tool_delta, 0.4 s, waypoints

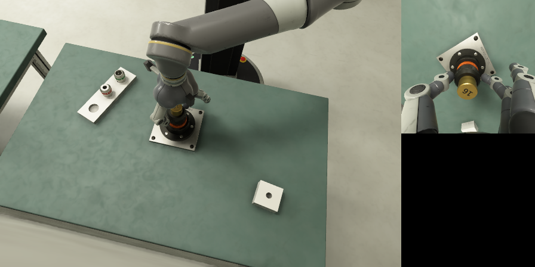R -40 669 360, 0 100 0, 71 0 71, 60, tips 0 -43 176, 30 98 175, 0 40 178, -30 99 175. Camera 765, 4 92 40, 100 -5 0

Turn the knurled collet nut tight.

R501499499500500402502t500499500i500525484m500501500r500523484
